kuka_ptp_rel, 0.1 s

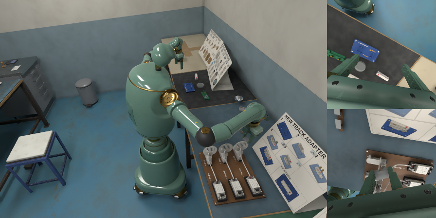R joints 131 89 -114 100 -124 116 -36, 409 -516 183, 0 6 -100, 14 -99 -6, 33. L joints 56 74 -24 110 148 -150 90, 422 439 214, 0 -1 -100, 0 100 -1, 110. Torso joints 260. Base. Camera -226 -1116 1055, 22 75 -62, 93 -35 -10

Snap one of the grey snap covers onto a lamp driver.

R: PTP_REL {A1 -1.20, A2 0.95, A3 0.49, A4 -2.72, A5 -0.81, A6 0.35, A7 -12.75}
R: GRIP(20.2)
L: PTP_REL {A1 0.05, A2 -0.04, A3 -0.05, A4 -0.04, A5 0.00, A6 -0.04, A7 0.02}
